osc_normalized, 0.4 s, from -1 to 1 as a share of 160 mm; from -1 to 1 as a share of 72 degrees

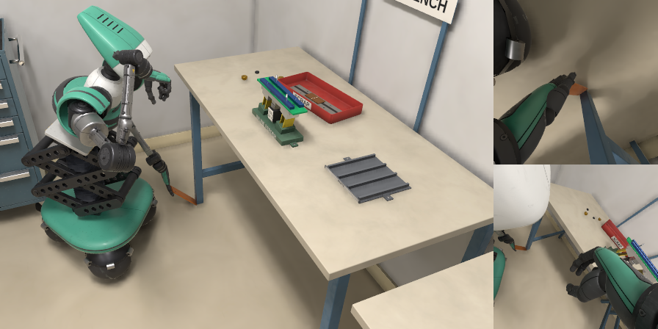R 414 -149 962, 1 0 -100, 51 86 1, 25, tips 15 27 125, 24 66 126, 6 66 126, -10 40 66, -21 39 60. L 302 370 191, 79 47 -39, 33 21 92, 29, tips 56 -104 74, 26 -144 97, 5 -153 102, -17 -145 97, -40 -123 85. Base. Camera 959 -1578 1750, -12 80 -58, 99 16 2

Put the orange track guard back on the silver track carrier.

[0.000, 0.000, 0.000, 0.000, 0.000, 0.000, 0.48, 0.000, 0.000, 0.000, 0.000, 0.000, 0.000, 0.000, 0.000, 0.000, 0.000, 0.000, 0.000, 0.000, 0.000, 0.000, -0.047, -0.029, -0.076, -0.014, 0.023, -0.001, 0.39, 0.000, 0.000, 0.000, 0.000, 0.000, 0.000, 0.000, 0.000, 0.000, 0.000, 0.000, 0.000, 0.000, 0.000, 0.000, 0.000, 0.000, 0.000]
